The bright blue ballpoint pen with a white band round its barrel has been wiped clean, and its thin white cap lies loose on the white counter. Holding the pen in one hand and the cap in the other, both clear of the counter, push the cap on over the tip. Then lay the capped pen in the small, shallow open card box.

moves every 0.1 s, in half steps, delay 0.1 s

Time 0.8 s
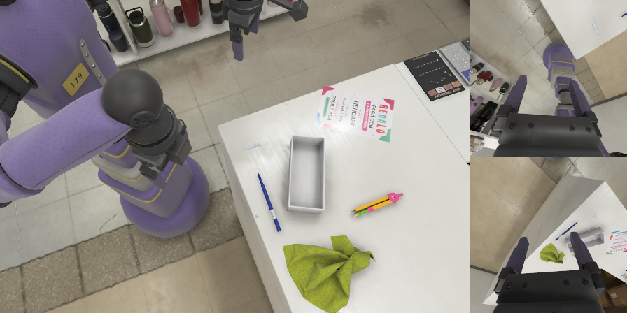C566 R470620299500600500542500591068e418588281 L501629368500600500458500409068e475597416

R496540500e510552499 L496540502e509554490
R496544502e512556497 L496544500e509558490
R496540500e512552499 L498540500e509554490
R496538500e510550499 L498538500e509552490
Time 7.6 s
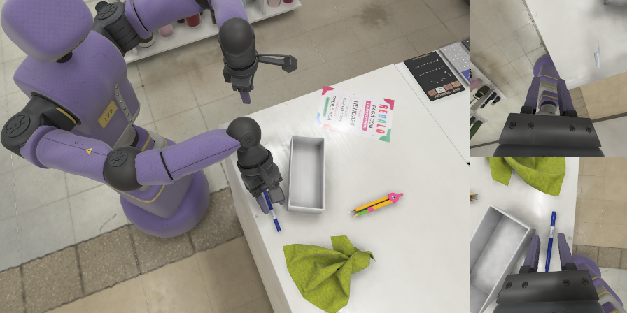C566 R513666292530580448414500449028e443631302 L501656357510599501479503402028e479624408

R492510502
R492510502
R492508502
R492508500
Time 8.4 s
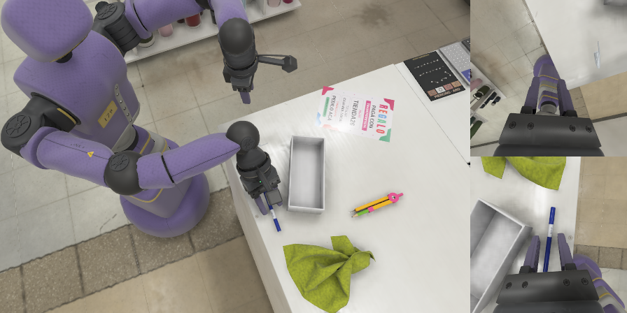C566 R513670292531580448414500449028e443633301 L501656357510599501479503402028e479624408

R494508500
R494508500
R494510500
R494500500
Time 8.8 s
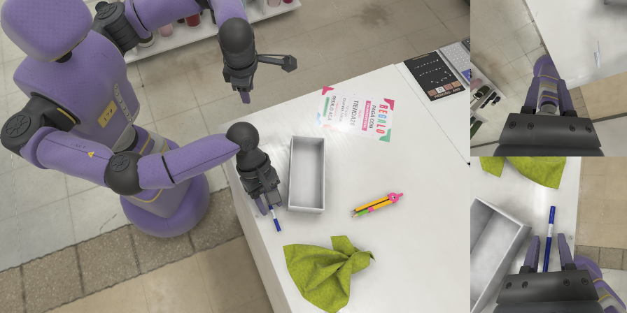C566 R513671292531579447414500449028e443633301 L501655357510599501479503402028e479624408

hold
hold
hold
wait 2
R494500500500500500472
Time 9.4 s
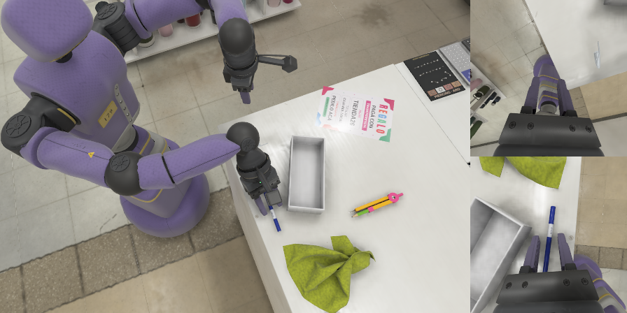C566 R513671292531580448414500449028e443633301 L501656357510599501479503402028e479624408

hold
hold
hold
hold
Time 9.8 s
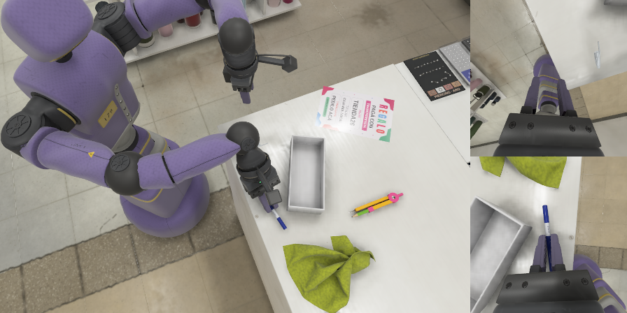C566 R513671292531580448414500449007e443633301 L501656357510599501479503402028e479624408

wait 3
R494470498 L497498486500492496500
R496440498502500498500 L498496470500482492500
R508424500511496487500 L499492456499474488500
R522424501522492473500 L499492448499470486500
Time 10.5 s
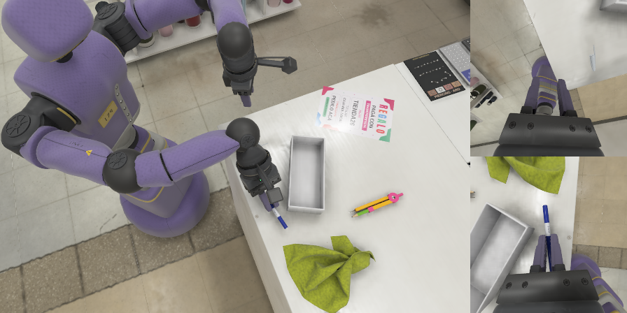C566 R513663292532580450414502449007e443628301 L501655352514599502489504401028e480622402

R532444500530490462500 L501492442499466484500
R540468500535488456500 L502492438499464482500
R542478500535486452500 L500492438499464482500
R542478500535486452500 L499498442499466482500
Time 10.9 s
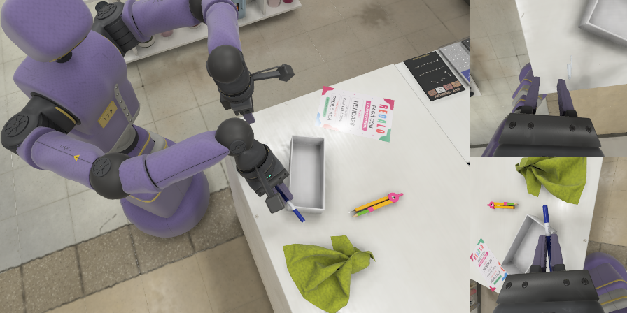C566 R522652292558576471424538447007e439628294 L502654339525597507515503401028e478620388

R540476500537488454500 L499516454499472486500
R538476502535488454500 L500532470499480490500
R534478504530488458500 L499540486498490494500
R528480504526490465500 L498540498
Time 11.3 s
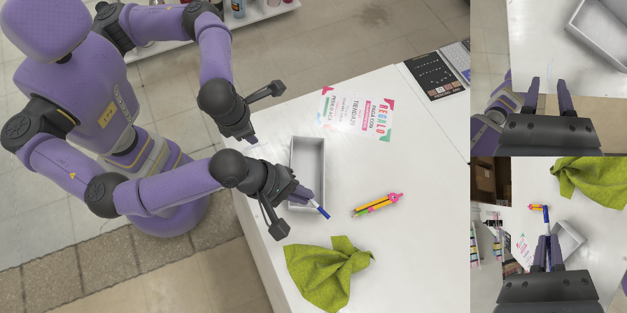C566 R531647292582557495448573456007e437634290 L503658330532594512534501406028e477622379

R520484503520494473500 L498534504
R512490505515496479500 L498526504
R502494504 L498514504
R496498502502498496500
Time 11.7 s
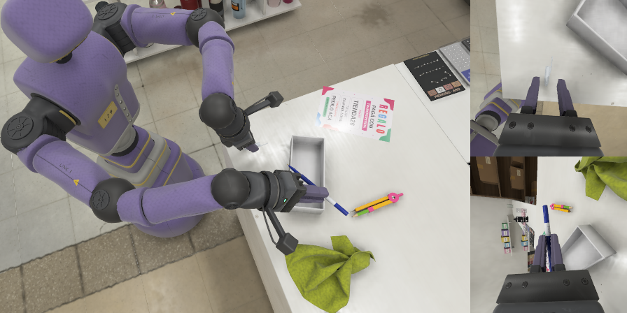C566 R536644292591541506464586465007e437637290 L503665330532594512534500406028e478625380

L496500502
hold
L496500502e496494494
L498512504500498500500e498500496
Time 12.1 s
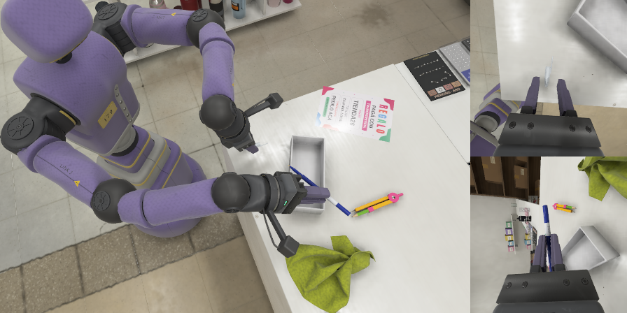C566 R536644291591540507465587465007e437637290 L503666330532594512534500406028e477625380

L498524506500496500500e502514496
L498526506
L496518504500498500500
L496508504
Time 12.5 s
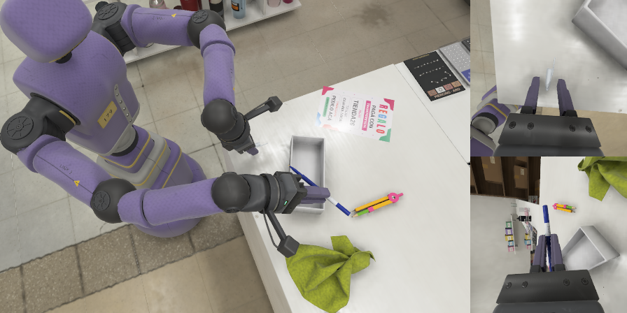C566 R536644292591540507465587465007e437637290 L503670330532594513535500407028e478627380

hold
L498500502
hold
L498500502500500500472
hold
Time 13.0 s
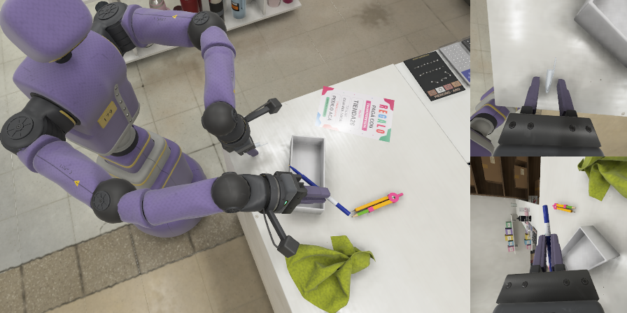C566 R536644292591540507465587465007e437637290 L503671330532594513536500407028e478627380

hold
hold
hold
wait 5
L498498506
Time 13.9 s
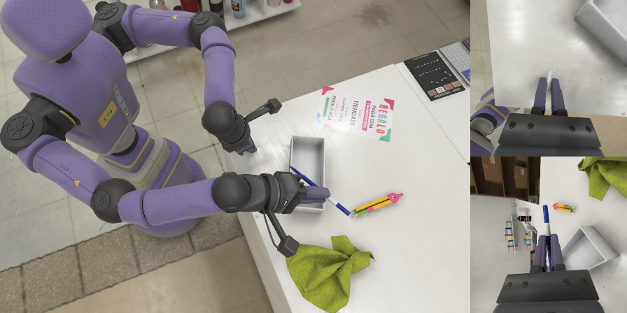C566 R536644292591540507465587465007e437637290 L503671330532594513536501407008e478627380

hold
hold
hold
R489498513 L498470504
R485498521 L498440504498502500500
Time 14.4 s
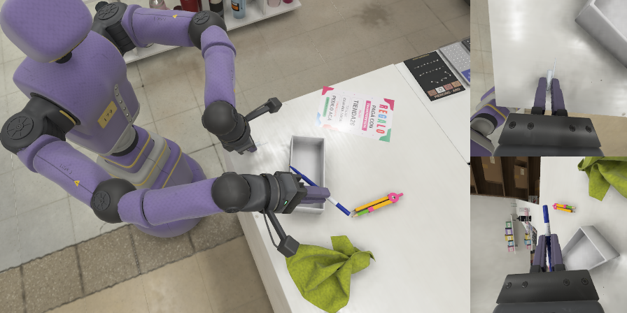C566 R536644292591540507465587465007e437637289 L503671331532594513536501407008e478626381

R478498527 L494424508494514502500
R476500533 L489426513490530503500
R474500537 L487446517486544503500
R474500541 L485468519484552503500
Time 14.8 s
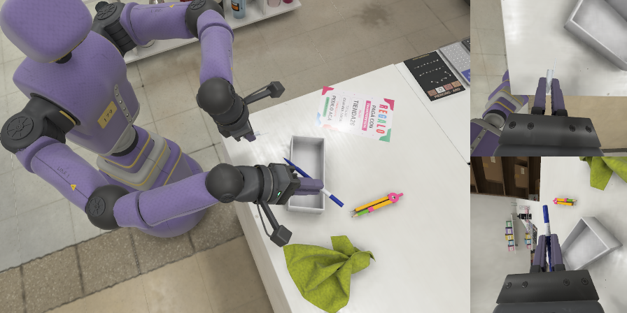C566 R533644297592540507465587465007e434638286 L501655332532595502521495402008e478620388

R474500541500500500500 L483478519482556503500
R476500539 L481482519482556505500
R476498535 L481482519482556505500e503512554
R478498531 L481480519484556505500
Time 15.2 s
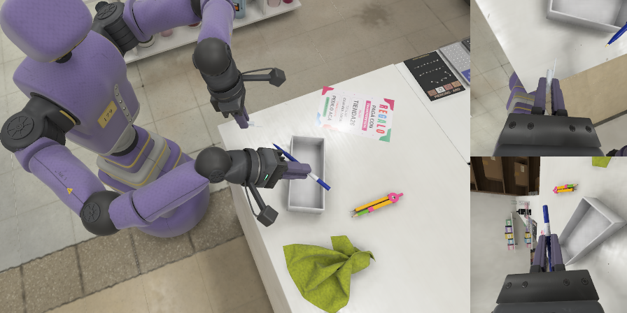C566 R528644306592540506465587465007e432639284 L498650336524594477479482404008e480623402

R478498527 L479478519484554505500
R479500521 L481480519484552505500
R481500519 L485484513484546503500
R483500517500500500500 L494486504488538503500
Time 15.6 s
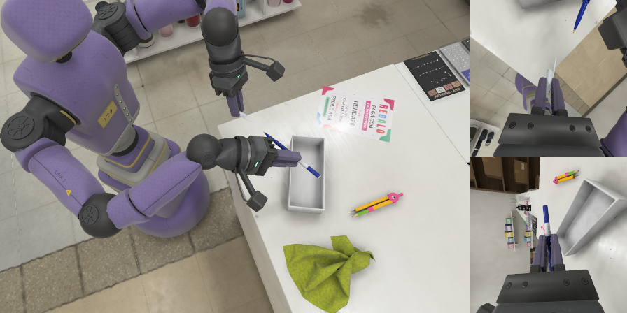C566 R524644311592540507465587465007e432639283 L494646340508590458444469423008e479626411

R483500513 L509492490494524502500
R485500509 L519496479
L513498483
R496498502
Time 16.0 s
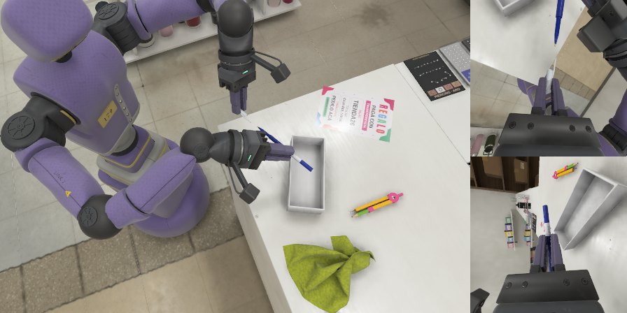C566 R521644314592540506465587465007e431640283 L497644338500589454434465433008e480627408

L496500500
hold
hold
hold
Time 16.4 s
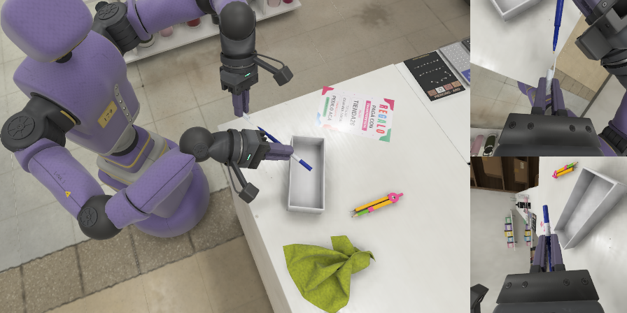C566 R521644314592540506465587465007e431640283 L497645338501589454434466433008e480627408

L496498498
R498500502
hold
R498498502
hold
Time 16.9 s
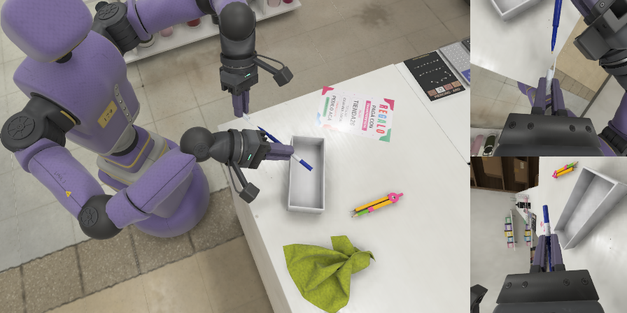C566 R522644314592540506465587465007e431640283 L497644337501589454434466433008e480627407

hold
L502500494
L509500488500498500500
L513500483
L517498481500496500500
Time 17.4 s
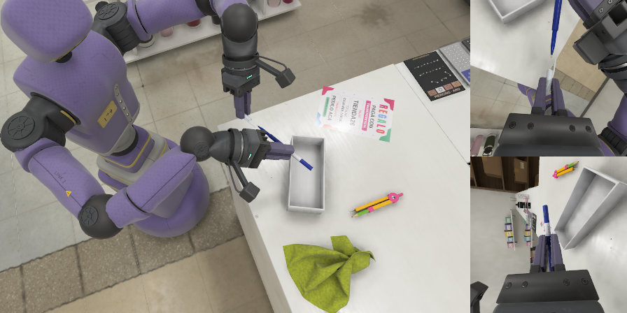C566 R522644314592540506465587465007e432640283 L499645336501589454435466432008e481627404

L519498481
L519498479
L519500479
L517500481
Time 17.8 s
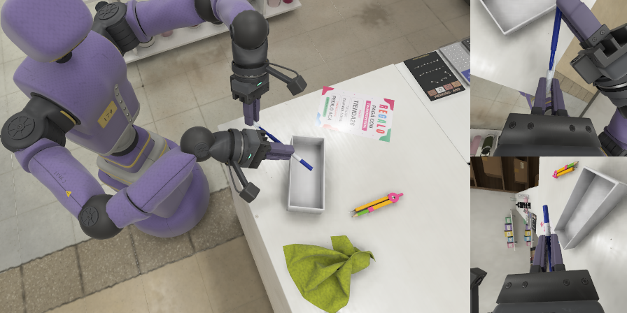C566 R522644314592540506465587465007e432640283 L504644331501589454436465431008e481626398

L515498485
L511498487
L509500490
L506500492
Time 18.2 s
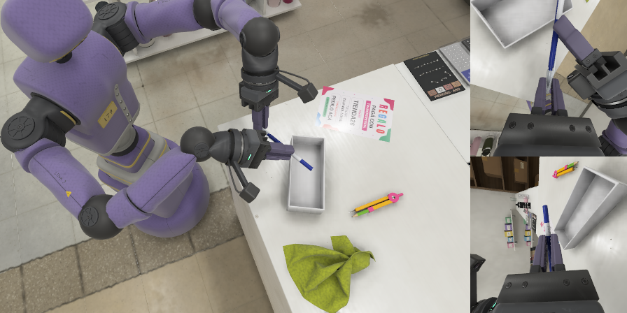C566 R522644314592540506465587465007e432640283 L508645327501589454436465432008e480625393

L506498492
L506498492
L506498492
L506500492
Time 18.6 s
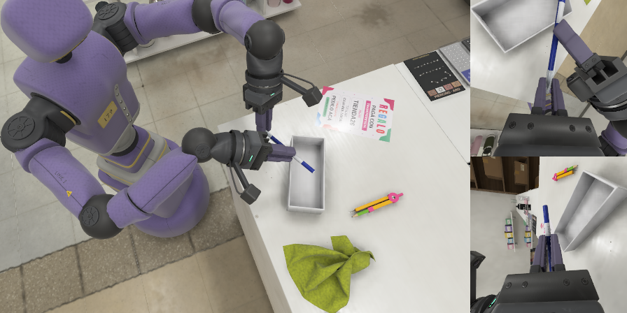C566 R523644313592539505465587465007e432640283 L509644326500589455436466432008e480625391

hold
hold
hold
L496498500
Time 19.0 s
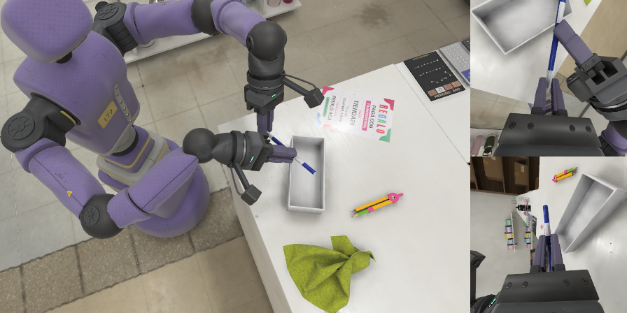C566 R523644312592539504465587465007e432640283 L509645326500589455436466432008e480625390

L492498506
L490500507
L490500505
L492500504
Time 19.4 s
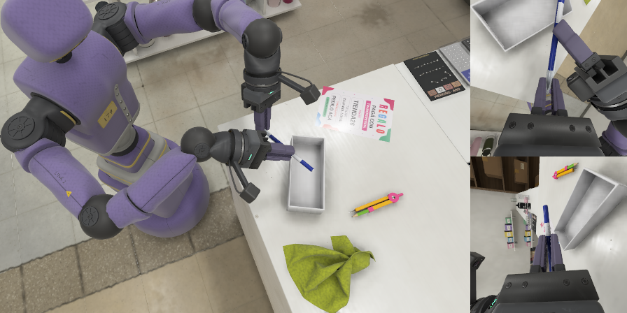C566 R522644314592540506465587465007e432640283 L508644327502589454436466431008e480625394

hold
hold
R498498500500500500525
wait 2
R496500502
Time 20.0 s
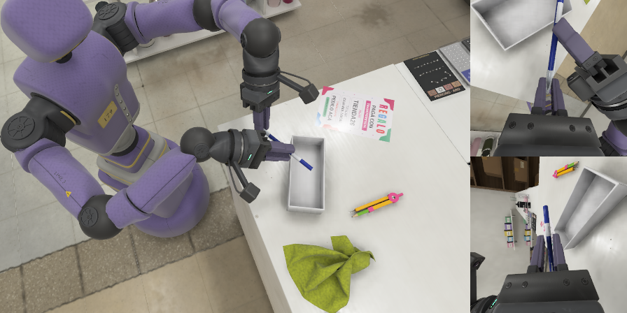C566 R522644314592540507465587464027e431640283 L508645327502589454436466431008e480625394

hold
hold
R484494495
R461484488e475490477
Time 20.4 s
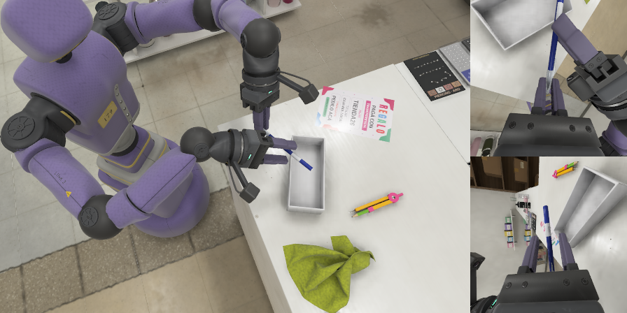C566 R521644314592540507465587465032e431640282 L508645327501589454436465431008e480625394

R456482467
R471492440
R488502431 L502500500502506494500
R495504444 L514500501507516484500
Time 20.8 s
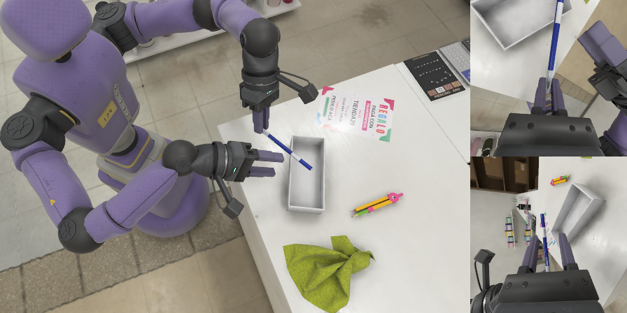C566 R515642303592540507465587464032e423639275 L508645327502589454434467432008e480625393

R496500464 L526500501513526475500
L534500500516534467500
L538498500518540461500
L540498500518540459500
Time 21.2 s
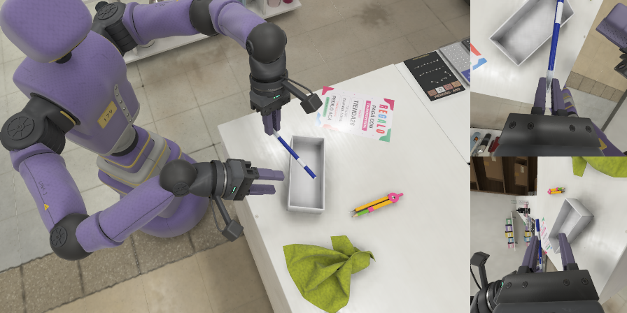C566 R514642298592540507465587465032e421639274 L516645327512592463414491449008e479623387

L540498500518540459500
L540498498518540459500
L540500498518542459500
L540502498518540459500
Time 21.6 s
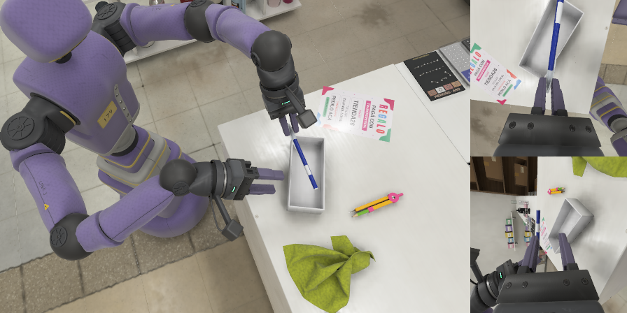C566 R514642298592540507465587465032e421639274 L525645326529591469405524479008e477621381

R498500502 L540512498516536463500
L540530498516532467500
L536542500512526473500
L528540500507518480500
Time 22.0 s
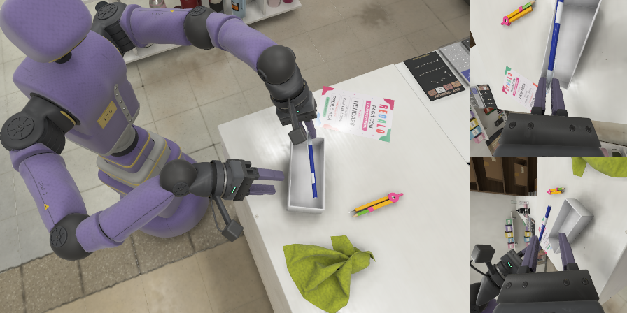C566 R515643298592540507465587465032e421639274 L535651324543585471412547506008e477625379

L516528501505512488500
hold
hold
hold
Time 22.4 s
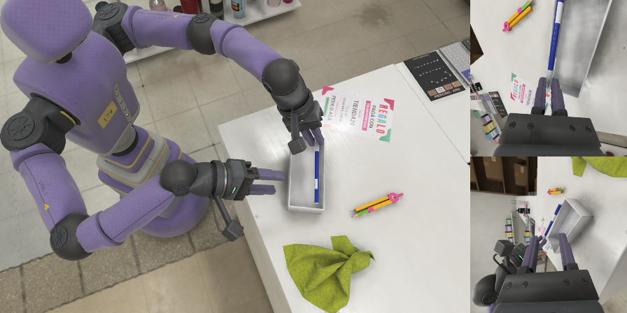C566 R514643298592540507465587465032e421639274 L537654324546584470415551512008e478627379

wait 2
L494500506
R498498504 L492500508
R498498506
L494500508
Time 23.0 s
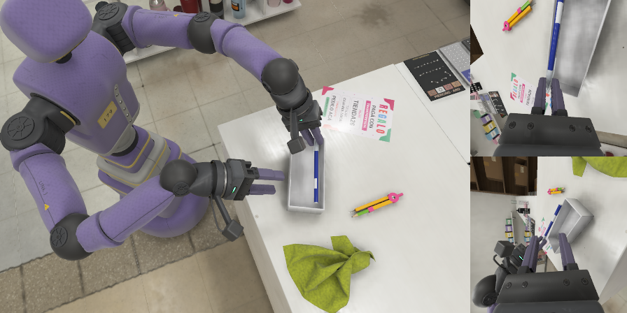C566 R515643298592540507465587465032e421639274 L537654324546584470415551511008e478627380

hold
hold
L494502504
L494516504e498504498
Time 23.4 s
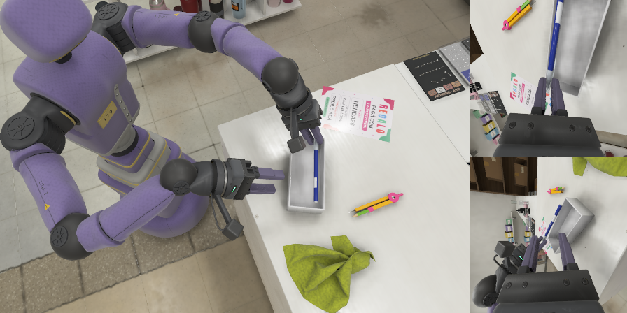C566 R515643298592540507465587465032e421639274 L537655324546584470415551511008e478628380

L494530504
L494536506498500498500
L494538506
L496532504
